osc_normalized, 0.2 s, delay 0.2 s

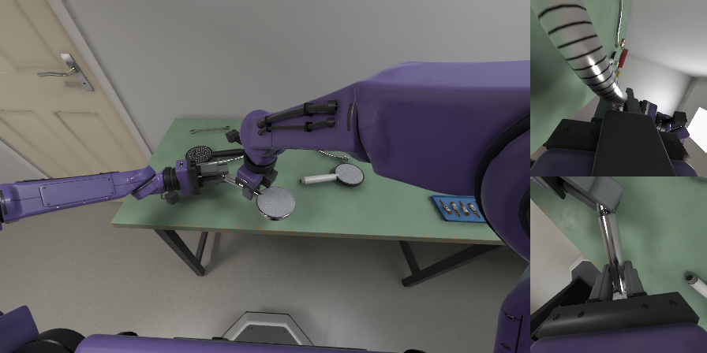R 443 56 99, 11 19 -98, 86 -51 0, 24. L 500 141 97, 31 -94 -13, 15 -9 98, 23. Camera 128 5 523, 65 3 -76, 5 -100 0

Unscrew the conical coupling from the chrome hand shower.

[0.000, -0.001, 0.000, 0.000, 0.000, 0.000, 1.00, 0.001, 0.007, -0.006, 0.269, 0.444, 0.005, 1.00]
